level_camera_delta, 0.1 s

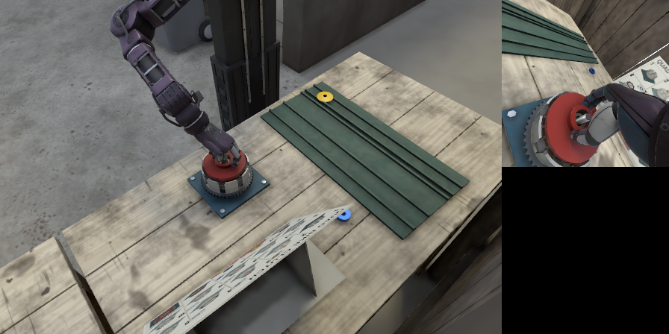R -107 684 581, -1 100 -2, 92 0 -39, 42, tips 13 12 104, 20 66 105, 5 66 105, -9 36 47, -18 35 43. Base. Camera 792, -4 78 62, 100 5 0

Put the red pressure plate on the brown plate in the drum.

R501505500500500500485t503531492i498485497m501484496r500500500l500500500 B500500500
